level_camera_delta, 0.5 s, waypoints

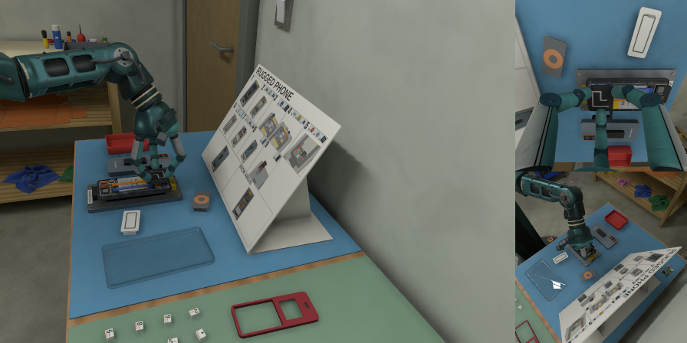R -189 430 723, 0 100 0, -99 0 14, 37, tips 0 -25 153, 24 14 153, -24 14 153. Base. Camera 498, 5 49 87, 100 -9 0

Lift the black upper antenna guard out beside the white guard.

R505495482500500500485t500510496i487493494m513492494
